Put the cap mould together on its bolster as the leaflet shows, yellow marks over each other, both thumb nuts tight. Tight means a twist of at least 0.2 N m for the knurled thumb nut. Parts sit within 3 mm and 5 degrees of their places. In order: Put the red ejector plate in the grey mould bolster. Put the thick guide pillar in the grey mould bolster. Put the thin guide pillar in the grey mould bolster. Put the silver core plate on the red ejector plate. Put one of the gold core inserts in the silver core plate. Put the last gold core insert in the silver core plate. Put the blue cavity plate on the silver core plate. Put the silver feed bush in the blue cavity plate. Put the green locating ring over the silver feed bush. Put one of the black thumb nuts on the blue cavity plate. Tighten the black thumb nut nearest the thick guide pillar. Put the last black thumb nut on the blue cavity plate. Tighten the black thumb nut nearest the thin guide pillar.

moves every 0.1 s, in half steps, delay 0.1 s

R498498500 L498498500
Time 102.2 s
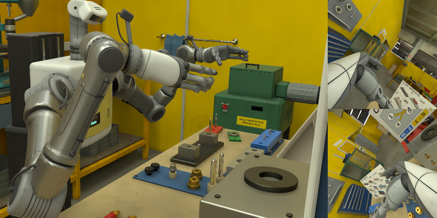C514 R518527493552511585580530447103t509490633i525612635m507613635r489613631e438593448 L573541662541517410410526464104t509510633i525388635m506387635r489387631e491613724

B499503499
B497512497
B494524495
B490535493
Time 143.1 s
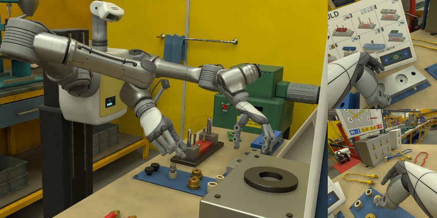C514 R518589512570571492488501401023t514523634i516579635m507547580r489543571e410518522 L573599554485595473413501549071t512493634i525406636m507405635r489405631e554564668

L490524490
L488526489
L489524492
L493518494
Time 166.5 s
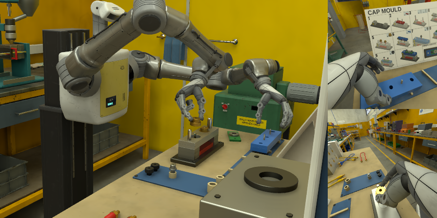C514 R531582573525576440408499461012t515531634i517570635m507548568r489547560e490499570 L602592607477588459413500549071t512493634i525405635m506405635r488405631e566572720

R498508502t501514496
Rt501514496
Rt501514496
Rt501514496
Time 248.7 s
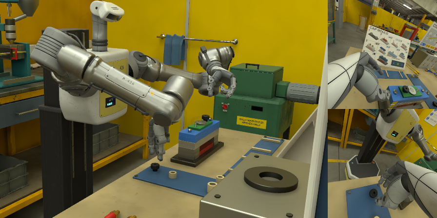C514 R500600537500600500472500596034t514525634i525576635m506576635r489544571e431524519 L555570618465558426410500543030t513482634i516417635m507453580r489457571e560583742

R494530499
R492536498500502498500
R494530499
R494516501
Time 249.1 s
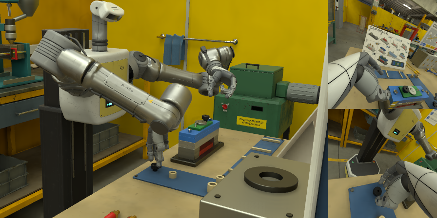C514 R499606536500600500473500596034t514525634i525576635m506576635r489544571e431526518 L555570618465558426410500543030t513482634i516417635m507453580r489457571e560583742

R498504502
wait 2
Rt500503500i500498500m500499500
Rt501506500i500495500m500495500
R500500502t501509500i500492500m500492500
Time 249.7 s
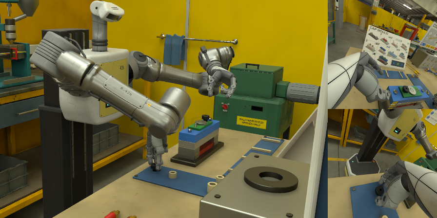C514 R499607536501600500473500596034t514525634i525576635m506576635r489544571e431527518 L555570618465558426410500543030t513482634i516417635m507453580r489457571e560583742

Rt502510500i500490500m500489500
R497500504t501504500i500495500m500495500
Rt500499500i500500499
R498500502t501507498i499497499m500499499
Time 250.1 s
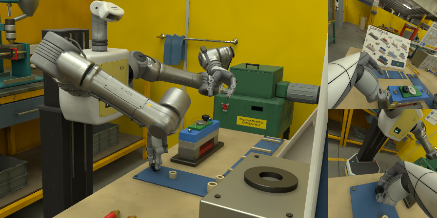C514 R499608536501600500473500596019t515532635i526568636m506567636r489544571e431527518 L555570618465558426410500543030t513482634i516417635m507453580r489457571e560583742

Rt501513496i499494498m500496498r500500497
Rt502515496m500495498
R500496502t501513496i499493498r500500497
R500486502t501513497r500500497
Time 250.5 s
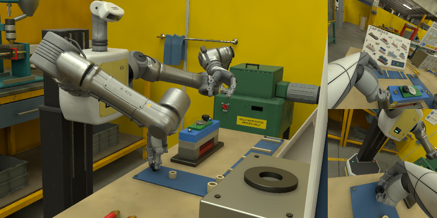C514 R499608536501600500473500596018t516534634i526568636m506567635r489544569e431527518 L555570618465558426410500543030t513482634i516417635m507453580r489457571e560583742

R499474504500498500500t501512497r500500497
R506460509500486500500t501512497r500500497
R515450515498470500500t501512497r500501497
R526448524498450502500t501513496i499492498m500494498r500501497e564474517
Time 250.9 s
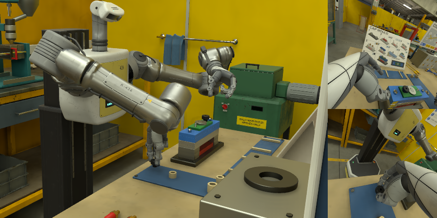C514 R500603537501600501469500595018t516534634i526568636m506567635r489544565e431526518 L555570618465558426410500543030t513482634i516417635m507453580r489457571e560583742

R532450533500434502500t501515496r500501497e583474523
R535454536500428502500t501515496r500501497e588478526
R535458536500426500500t501514495m500494497e586480530
R535462538498424500500t501514496r500501499e583476535
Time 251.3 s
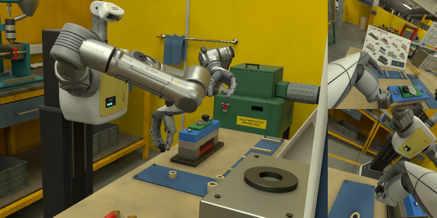C514 R506593542500600500432500574017t516534634i526568636m507567635r489545562e445521523 L556570618465558426410500543030t513482634i516417635m507453580r489457571e560583742

R533464537498424502500t501514496i498491497r500501499
R533466537498424502500t501514496
R533470537500424500500t501514496
R533472539500424500500t501515496i499492498e560466547
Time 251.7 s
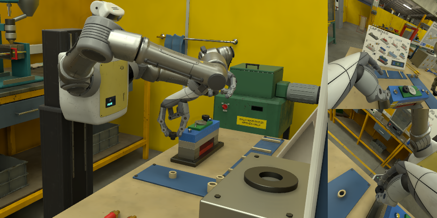C514 R513586550500600500404500527017t516534634i526568635m507567635r489546560e459516530 L555570618465558426410500543030t513482634i516417635m507453580r489457571e560583742

R533474539498426500500t501515496e554452556
R531472539498426500500t501515496e544444562
R529474539498424500500t501514496e535454556
R529476539498424500500t501514496e527464546
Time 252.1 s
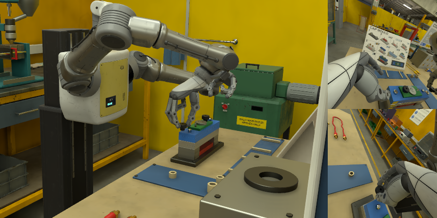C514 R520580557500600501404500473017t516534634i527568636m507567635r489546560e469507540 L555570618465558426410500543030t513482634i516417635m507453580r489457571e560583742

R527480538498426500500t501514496e521460547
R527484538500426500500t501514496e513460544
R527486538500428500500t501514496e508472532
R524490533500434498500t501514496e504484519
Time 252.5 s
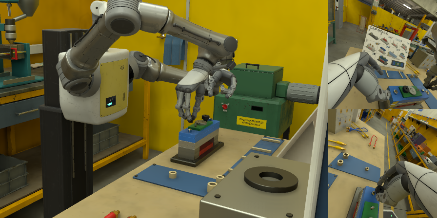C514 R527577566500600500433500426017t516534634i527568636m507567635r489546560e472498550 L556570618465558426410500543030t513482634i516417635m507453580r489457571e560583742

R521498529500442498500t501514496
R514506521500456498500t502514496
R507512516500470498500
R502510509500486500500
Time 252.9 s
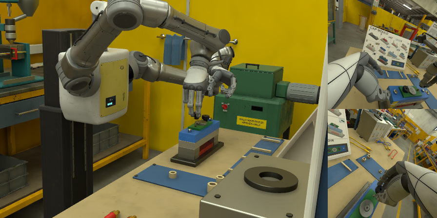C514 R531576572500600500469500405017t516534634i527568636m507567635r489546560e472495553 L556570618465558426410500543030t513482634i516417635m507453580r489457571e560583742

hold
hold
hold
R496498499500500498500
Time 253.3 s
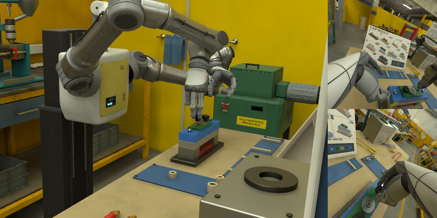C514 R532578573500600500476500403017t516534634i527568636m507567635r489546560e473496553 L556570618465558426410500543030t513482634i516417635m507453580r489457571e560583742

hold
R492500498
R488502498498500500500
R488504498
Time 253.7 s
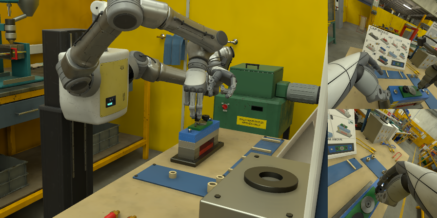C514 R531578573500600500476500403017t516534634i527568636m507567635r489546560e472496552 L556570618465558426410500543030t513482634i516417635m507453580r489457571e560583742

R494506499
R496510499
R498512500
R498510502
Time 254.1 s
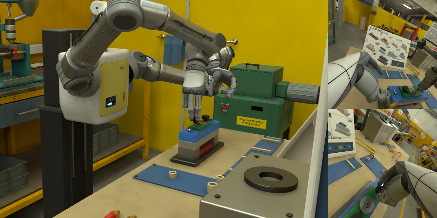C514 R530580572500600499476500403017t516534634i527568636m507567635r489546560e472496552 L556570618465558426410500543030t513482634i516417635m507453580r489457571e560583742

R498510500
R498508500
hold
hold
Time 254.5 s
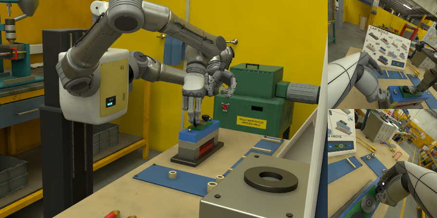C514 R531582573500600499476499403017t516534634i526568636m507567635r489546560e473497552 L556570618465558426410500543030t513482634i516417635m507453580r489457571e560583742

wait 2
R496498499500524498500
R496498499500550498500t503519494i497489497m500493498
R498498500500578500500t503520493i497489496m499492497e538518516
R498498500502600500500t503521493
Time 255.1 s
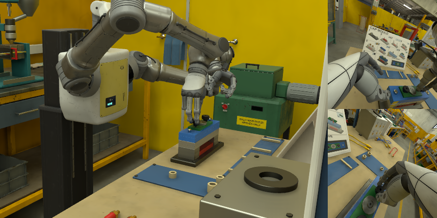C514 R530582573501600499459500409017t516534634i526568636m507567635r489546560e475498553 L556570618465558426410500543030t513482634i516417635m507453580r489457571e560583742

R498500500502610500500t503521493
R498500500502612500500e524534495
R498498500500612500500
R498498502500612500500
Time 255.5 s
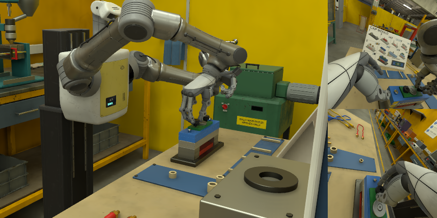C514 R531582573501600499408500462017t516534634i525568635m506566635r489546560e481504553 L556570618465558426410500543030t513482634i516417635m507453580r489457571e560583742

R496498499502612498500
R496498499502612498500e468518457
R496500499502614498500
R496498499502614498500e439522440
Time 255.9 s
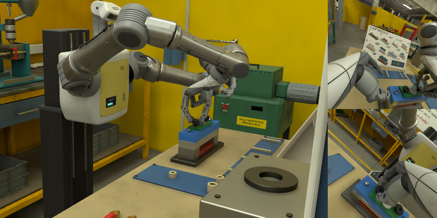C514 R531582572500600499409501541017t516534634i525568635m506566635r489546560e478508546 L556570618465558426410500543030t513482634i516417635m507453580r489457571e560583742

R496498499502612498500t503521493
R496498499502612498500t503521493e414516441
R496498499503612496500t503520493
R496498499503612496500t503521493e401504457
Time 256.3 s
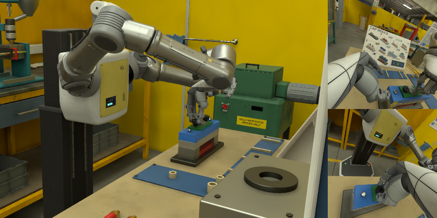C514 R531582572499600498468501595017t516534634i525568635m506566635r489546560e463510535 L556570618465558426410500543030t513482634i516417635m507453580r489457571e560583742

R496498499503614496500t502520493e401504463
R496498499503614496500t502520493e407500475
R494498499501612496500t502520493e417494485
R496498501501604496500t502520493
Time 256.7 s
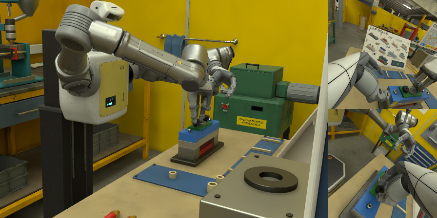C514 R531582572499600500548501588017t516534634i526568635m506566635r489546560e442510527 L555570618465558426410500543030t513482634i516417635m507453580r489457571e560583742

R498498502501566496500t502519494i498487496
R498496502500526498500t502519494
Rt502519494i498488496
Rt502519494
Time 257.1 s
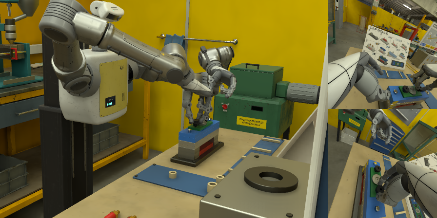C514 R531582572500600500584500554017t516534634i526568635m506567635r489546560e434504529 L555570618465558426410500543030t513482634i516417635m507453580r489457571e560583742

Rt501515496i498491498m500494498
R498498502500496498500t500505499i499497499m500498499
R498498502500488500500t500499500i500501500m500501500
R498498502500472500500
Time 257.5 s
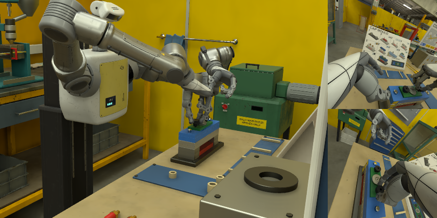C514 R531582572500600500584500554017t516534634i526569636m506567635r489546560e434505528 L555570618465558426410500543030t513482634i516417635m507453580r489457571e560583742

R498500502498450500500t500499500m500501500
R498500500498422500500i500501500
R498500500500398502500t500497500i500503500m500503500
R500500502502386502500t499494500i500506500m500507500r500499503
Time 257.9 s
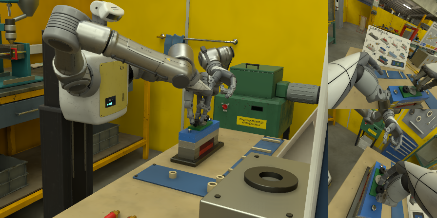C514 R531582572501600499559500581021t516532634i526571636m506569635r489546560e438512525 L555570618465558426409500543030t513482634i516417635m507453580r489457571e560583742

R499500504500386502500t499494499i500506499m501508499r500499506
R499498504500386502500t499496500i500503500m501506500r500499507e610520531
R499498504498386502500m501501500r500499506
R499498504498384502500i500499500r500499505
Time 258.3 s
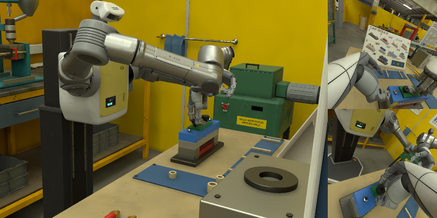C514 R531582571501600500481500598034t515527634i526577635m506577635r489545565e457519528 L555570618465558426410500543030t513482634i516417635m507453580r489457571e560583742

R500500502498384502500r500499504e595504554
R500500502495386503500
R499498504494386501500e570486557
R499498504496384501500e554454566
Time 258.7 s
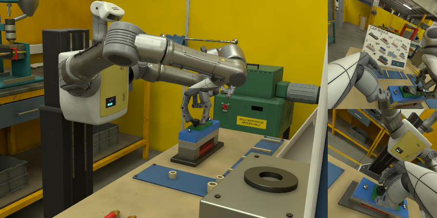C514 R531582572501600501414500551034t514526634i526576635m507576635r489544571e475520537 L556570618465558426410500543030t513482634i516417635m507453580r489457571e560583742

R497496504496384501500e536428575
R498494502494386501500e519430565
R498496500494386499500
R498496500496384499500e490462520
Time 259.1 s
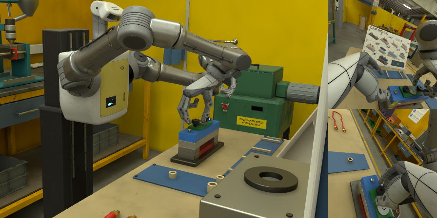C514 R531582572500600501405501470034t514526634i526576635m507576635r489544571e481508550 L555570618465558426410500543030t513482634i516417635m507453580r489457571e560583742

R496498499496386499500
R496496499496386499500
R498496500498386498500e451476480
R498496500498384498500
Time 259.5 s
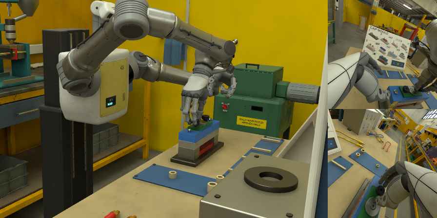C514 R531582572500600500458500409034t514526634i526576635m507576635r489544571e476501550 L556570618465558426410500543030t513482634i516417635m507453580r489457571e560583742

R496496499498384498500
R496498501498384498500
R496498499500386498500
R496498499501384496500
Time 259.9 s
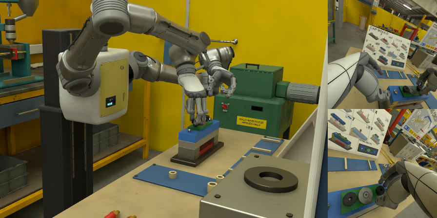C514 R531582572500600500540500408034t514526634i526576635m507576635r489544571e461500541 L555570618465558426410500543030t513482634i516417635m507453580r489457571e560583742

R496496499501386496500
R496496501500390498500
R498498502502396498500e421550455
R500498500503428496500
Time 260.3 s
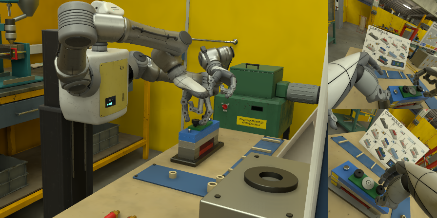C514 R530582572499600499594501467034t514526634i526576635m507576635r489544571e441509528 L555570618465558426410500543030t513482634i516417635m507453580r489457571e560583742

R500496498503470495500
hold
hold
R497498504500500500500t500502500i500499500
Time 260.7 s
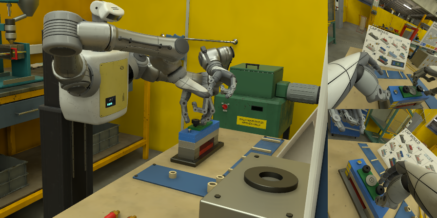C514 R530582572500600499600500498034t514526634i526576635m507576635r489544571e435513524 L556570618465558426410500543030t513482634i516417635m507453580r489457571e560583742

Rt501505500i500496500m500496500
R500498502t501508500i500492500m500492500
Rt502510500i500490500m500490500
Rt501504500i500495500m500495500
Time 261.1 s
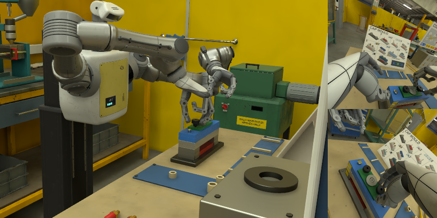C514 R530582572500600500600500498026t515530634i526572635m507572635r489544571e435513524 L555570618465558426410500543030t513482634i516417635m507453580r489457571e560583742

R498498502i499499500m500499500
Rt501509497i499497499m500496498r500500499
Rt502517494i498493497m499493496r500500497
Rt502520493i499490497m499490496
R498498502500518500500t502519494r500500497
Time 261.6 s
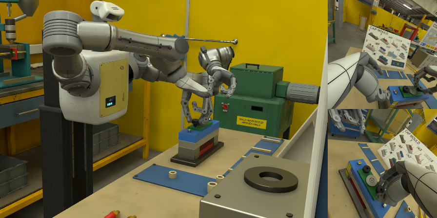C514 R530582572500600500600500498018t516534634i526569635m507569635r489544570e435513524 L555570618465558426410500543030t513482634i516417635m507453580r489457571e560583742

R498498502500542500500t501519494i499490497r500500497
R499498504500574500500t501518494r500500497
R499498504500600502500t501518494m500490496r500500497e586448548
R501498504498614502500t501518494i498490497r500501497
